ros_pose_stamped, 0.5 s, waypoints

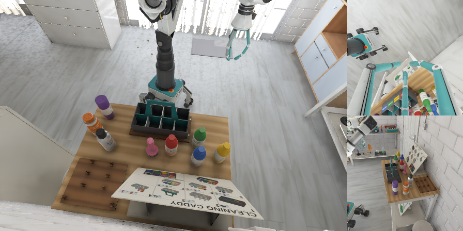R 507 -194 243, 8 -7 -99, 63 -77 11, 28, tips 0 -20 199, 18 11 200, -17 10 199. Base. Camera 575 -955 782, -24 48 -84, 87 48 3
pose: {position: {x: 0.5069, y: -0.1940, z: 0.2428}, orientation: {x: 0.940, y: 0.336, z: 0.026, w: 0.048}}
gripper: {position: 0.0279}
thumb: {thumb_x: 0.0000, thumb_y: -0.0204, thumb_z: 0.1995}
index: {index_x: 0.0178, index_y: 0.0107, index_z: 0.2000}
middle: {middle_x: -0.0171, middle_y: 0.0101, middle_z: 0.1995}
base: {forward: 0.0000, left: 0.0000, turn_left: 0.000}

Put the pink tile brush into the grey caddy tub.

pose: {position: {x: 0.4841, y: -0.2235, z: 0.2414}, orientation: {x: 0.957, y: 0.285, z: 0.020, w: 0.046}}
gripper: {position: 0.0558}
thumb: {thumb_x: 0.0000, thumb_y: -0.0351, thumb_z: 0.1995}
index: {index_x: 0.0310, index_y: 0.0172, index_z: 0.2000}
middle: {middle_x: -0.0311, middle_y: 0.0179, middle_z: 0.1995}
base: {forward: 0.0000, left: -0.0002, turn_left: 0.000}
